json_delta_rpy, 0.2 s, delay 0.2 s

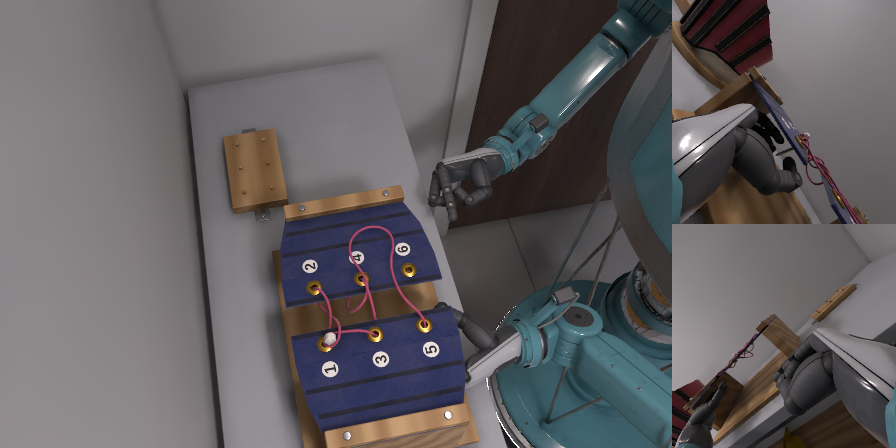R 351 -156 812, 45 89 0, 89 -45 1, 0, tips 21 44 80, 18 47 124, 6 44 74. L 472 25 857, 75 -64 16, -65 -76 0, 14, tips 17 -26 106, 17 -67 107, 6 -44 75. Base. Camera 636 326 1674, -11 -51 -85, -97 25 -3

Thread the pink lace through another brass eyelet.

{"left": {"grip": 0.10, "thumb": {"thumb_x": -0.1, "thumb_y": -4.1, "thumb_z": -0.1}, "index": {"index_x": 0.0, "index_y": 3.9, "index_z": 0.0}}}
